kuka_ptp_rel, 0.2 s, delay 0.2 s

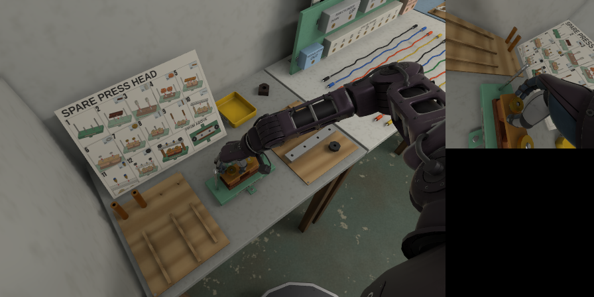R joints 21 71 -52 108 41 -35 33, 431 -289 72, 0 0 -100, 96 28 0, 39, tips 12 14 104, 20 65 105, 5 65 106, -9 35 51, -19 34 46. Torso joints 759. Base. Camera 245 63 741, 30 -50 -81, -90 -44 -6

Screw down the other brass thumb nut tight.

PTP_REL {A1 1.24, A2 -1.41, A3 -0.16, A4 -0.87, A5 0.46, A6 -1.33, A7 -0.91}
GRIP(38.7)
SET_ring({ring_x 0.1, ring_y -0.4, ring_z 1.3})
